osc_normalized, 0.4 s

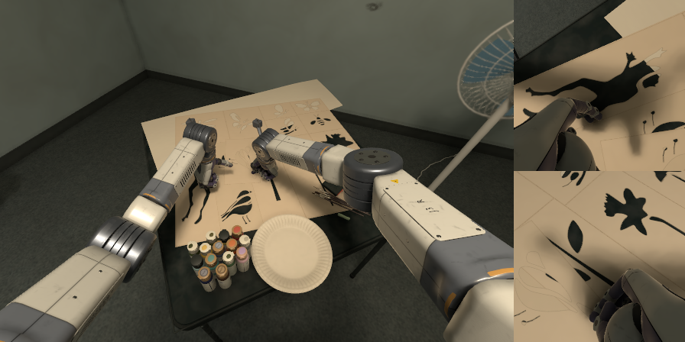R 710 -49 7, 13 58 -81, 34 -79 -51, 0, tips 21 44 80, 18 42 122, 6 44 74, -10 40 66, -22 39 60. L 679 77 47, 33 -55 -76, 24 -73 64, 87, tips 15 3 124, 24 -96 125, 7 -101 124, -10 -40 66, -21 -39 60. Base. Head -5 48. Camera 124 -5 665, 67 -6 -74, -9 -100 0

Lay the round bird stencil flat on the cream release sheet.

[0.000, 0.000, 0.000, 0.000, 0.000, 0.000, 1.00, 0.000, 0.000, 0.000, 0.003, -0.006, -0.005, 0.000, 0.000, 0.000, 0.000, 0.000, 0.000, 0.000, 0.000, 0.000, 0.002, 0.003, 0.003, 0.000, 0.000, 0.000, -0.70, 0.000, 0.000, 0.000, 0.000, 0.000, 0.000, -0.002, 0.030, 0.009, 0.000, 0.000, 0.000, 0.000, 0.000, 0.000, 0.000, 0.000, 0.000, 0.000, 0.000]
